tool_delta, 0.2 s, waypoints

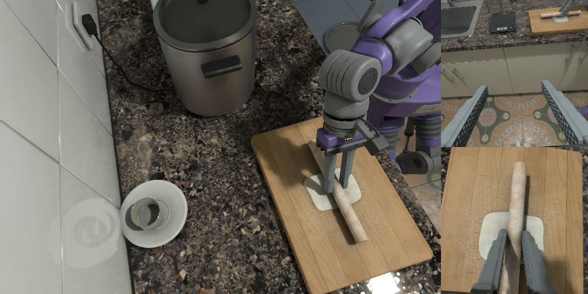R 196 589 217, 8 90 -44, -96 -5 -27, 22. L 836 378 121, -75 61 -25, -31 2 95, 80. Camera 1551, -6 88 47, 100 7 0

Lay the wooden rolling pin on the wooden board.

R498500504500500500494 L500500500
